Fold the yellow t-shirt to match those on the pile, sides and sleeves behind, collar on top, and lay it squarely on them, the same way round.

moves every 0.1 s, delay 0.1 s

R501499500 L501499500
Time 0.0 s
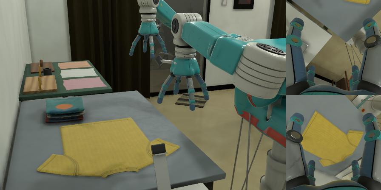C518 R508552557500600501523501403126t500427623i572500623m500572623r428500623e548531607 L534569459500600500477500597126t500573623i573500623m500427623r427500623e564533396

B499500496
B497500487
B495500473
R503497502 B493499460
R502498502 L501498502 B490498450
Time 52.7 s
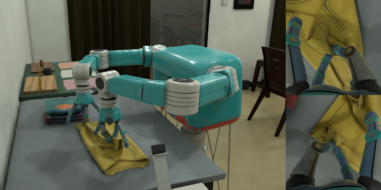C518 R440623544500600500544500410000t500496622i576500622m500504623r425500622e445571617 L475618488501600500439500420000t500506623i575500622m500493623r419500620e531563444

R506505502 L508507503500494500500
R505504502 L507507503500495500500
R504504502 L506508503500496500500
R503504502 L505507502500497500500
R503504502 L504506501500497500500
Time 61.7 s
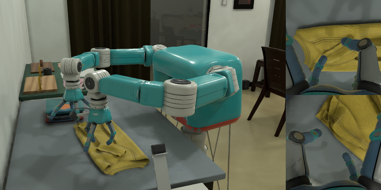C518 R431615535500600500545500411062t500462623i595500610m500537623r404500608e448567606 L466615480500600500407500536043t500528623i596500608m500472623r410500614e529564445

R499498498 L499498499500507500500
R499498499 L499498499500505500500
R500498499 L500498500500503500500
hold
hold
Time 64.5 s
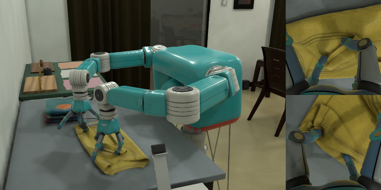C518 R438627537499600500545500411062t500462623i595500610m500537623r404500608e447573609 L473627485500600500410500544043t500528623i596500608m500472623r410500614e531569443

R509499504 L506498510
R509499504 L505498510
R509499504 L505498510
R509498504 L505499510
R509498504 L506499510
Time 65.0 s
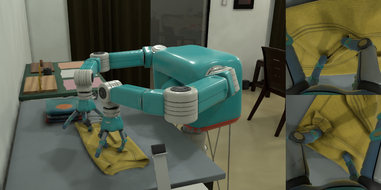C518 R443628539500600500545500411062t500462623i595500610m500537623r404500608e446573612 L475627491500600500410500543043t500528623i596500608m500472623r410500614e530569444

R508499504 L505499510
R508499505 L505498509
R508498505 L505498508
R507498505 L504498508
R507496505500499500500 L504496508
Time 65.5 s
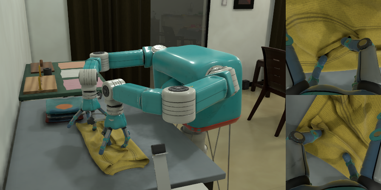C518 R447628541500600500545500411062t500462623i595500610m500537623r404500608e445573614 L478627496500600500410500544043t500528623i596500608m500472623r410500614e529569445

R507493507500497500500 L504494507500502500500
R507488509500495500500 L504490507500504500500
R507484510500494500500 L504487508500505500500
R507481510500492500500 L504484508500506500500
R506480511500492500500 L504483507500507500500
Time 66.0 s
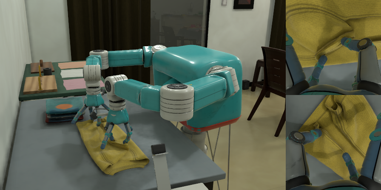C518 R450624546500600500551500414062t500462623i595500610m500537623r404500608e444571618 L479623500500600500412500548043t500528623i596500608m500472623r410500614e528568446

R505481510500492500500 L504484506500506500500
R504483509500493500500 L503486505500505500500
R503487506500494500500 L502489504500504500500
R502491504500496500500 L502492503500503500500
R501495502
